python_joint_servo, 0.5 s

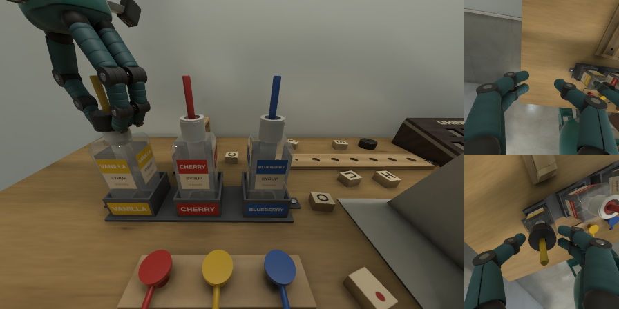R joints 121 12 -78 79 99 -89 -155, 391 159 162, -3 -4 -100, -39 -92 5, 51, tips 0 -35 146, 12 33 146, -12 34 147. L joints 111 98 -75 109 -72 95 -48, 440 368 258, 0 0 -100, 8 -100 0, 40, tips 0 29 145, 12 -28 147, -12 -28 146. Torso joints 420. Base. Head 0 30. Camera 192 0 216, 87 0 -50, 0 -100 0
right.servo_j([2.118, 0.215, -1.359, 1.374, 1.734, -1.556, -2.707])
right.gripper.move(0.051)
right.move_thumb(0.000, -0.035, 0.146)
right.move_index(0.012, 0.033, 0.146)
right.move_middle(-0.012, 0.034, 0.147)
left.servo_j([1.939, 1.711, -1.313, 1.901, -1.255, 1.651, -0.845])
left.gripper.move(0.040)
left.move_thumb(0.000, 0.029, 0.145)
left.move_index(0.012, -0.028, 0.147)
left.move_middle(-0.012, -0.028, 0.146)
torso.move(0.420)
base.move(0.000, 0.000, 0.000)
head.move(0.000, 0.519)

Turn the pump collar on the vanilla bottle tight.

right.servo_j([2.118, 0.225, -1.354, 1.402, 1.719, -1.536, -2.686])
right.gripper.move(0.041)
right.move_thumb(0.000, -0.030, 0.146)
right.move_index(0.012, 0.029, 0.147)
right.move_middle(-0.012, 0.029, 0.147)
left.move_middle(-0.012, -0.029, 0.146)
head.move(-0.002, 0.519)
